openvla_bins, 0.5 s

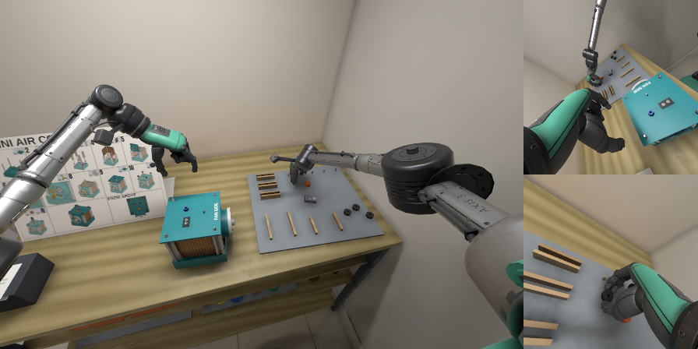R 133 19 853, 0 74 67, 8 -67 74, 21, tips 15 29 125, 24 65 125, 6 65 125, -10 40 66, -21 40 60. L -227 -11 570, -1 74 67, -98 13 -15, 43, tips 15 -7 125, 15 -86 125, 6 -43 74, -10 -40 66, -21 -39 60. Base. Head -14 41. Camera 615, 1 -74 -68

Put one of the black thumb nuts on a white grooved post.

128 121 122 128 128 128 9 129 140 124 127 123 126 127 122 126 128 128 124 129 128 124 128 128 128 128 128 128 113 128 128 128 128 128 128 128 128 128 128 128 128 128 128 128 128 128 128 128 128
